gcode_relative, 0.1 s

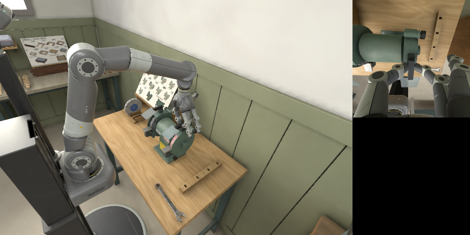R 538 -91 308, -1 -4 -100, 3 -100 4, 9, tips 0 -18 175, 30 98 175, 0 15 177, -30 98 175. Base. Camera 34 -645 882, 52 62 -58, 79 -61 5

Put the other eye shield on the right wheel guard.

G91 G1 X0.1 Y0.1 Z0.5 A0.0 B0.0 C0.0 S0.0
M100 (thumb) 0.0 -8.4 4.6
M100 (middle) 0.0 12.3 7.7
